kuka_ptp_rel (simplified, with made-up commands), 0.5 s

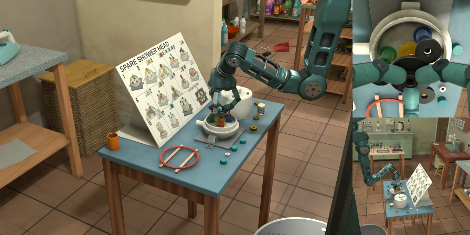R joints -7 -1 121 -32 -94 -134, 397 -19 108, 0 0 -100, -66 75 0, 13, tips 0 -15 136, 12 7 135, -13 7 135. Torso joints 766. Base. Camera 302 1232 766, 18 -86 -48, -98 -19 -2

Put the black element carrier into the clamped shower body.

PTP_REL {A1 -0.01, A2 -1.43, A3 -4.29, A4 0.08, A5 4.84, A6 3.04}
GRIP(0.0)
